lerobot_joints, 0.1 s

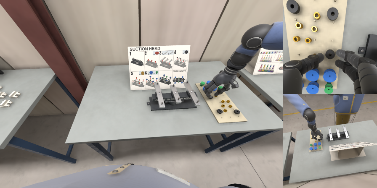R joints 126 54 -133 118 -70 11 45, 653 -392 55, 0 -1 -100, -22 97 -1, 30, tips 0 -27 176, 15 26 178, -15 25 178. Torso joints 613. Base. Camera 132 5 576, 65 11 -75, 16 -99 -1
{"j1.pos": 126.1, "j2.pos": 54.4, "j3.pos": -133.3, "j4.pos": 118.3, "j5.pos": -70.2, "j6.pos": 11.3, "j7.pos": 45.2, "grip.pos": 20, "thumb_x.pos": 0.0, "thumb_y.pos": -27.0, "thumb_z.pos": 176.3, "index_x.pos": 15.2, "index_y.pos": 25.7, "index_z.pos": 177.9, "middle_x.pos": -15.2, "middle_y.pos": 25.4, "middle_z.pos": 178.0, "t1.pos": 612.8, "forward.pos": 0.0, "left.pos": 0.0, "turn_left.pos": 0.0}

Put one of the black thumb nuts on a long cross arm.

{"j1.pos": 122.8, "j2.pos": 55.5, "j3.pos": -130.7, "j4.pos": 118.1, "j5.pos": -71.1, "j6.pos": 9.3, "j7.pos": 44.9, "grip.pos": 20, "thumb_x.pos": 0.0, "thumb_y.pos": -27.3, "thumb_z.pos": 176.4, "index_x.pos": 15.2, "index_y.pos": 25.9, "index_z.pos": 177.8, "middle_x.pos": -15.2, "middle_y.pos": 25.7, "middle_z.pos": 177.8, "t1.pos": 614.0, "forward.pos": -0.1, "left.pos": 0.0, "turn_left.pos": 0.0}
